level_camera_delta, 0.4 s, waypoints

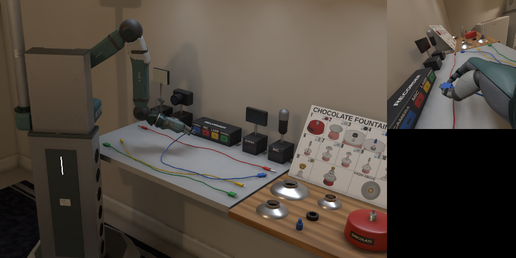R -1 869 2164, 69 52 49, 59 -2 -81, 8, tips 16 30 124, 16 60 125, 7 45 63. Base. Camera 946, 0 37 93, 100 -1 0

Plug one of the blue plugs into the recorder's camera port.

R491520558501487502492t500509498i502491497m500500500 B500500500
